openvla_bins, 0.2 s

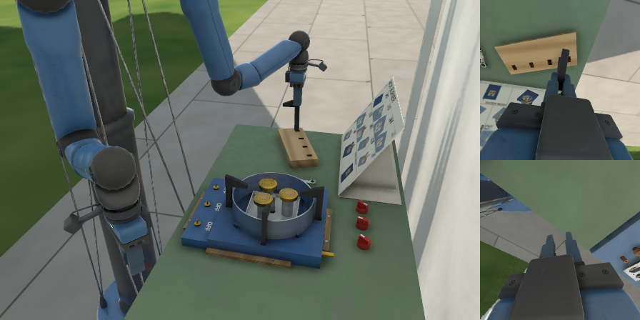R -213 205 799, 2 86 51, 59 41 -70, 24. L 218 -222 1507, 5 85 52, 24 -51 82, 12. Base. Camera 768, -1 -85 -52

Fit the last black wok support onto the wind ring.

128 128 128 128 128 128 64 124 136 110 129 183 164 0 128 128 128
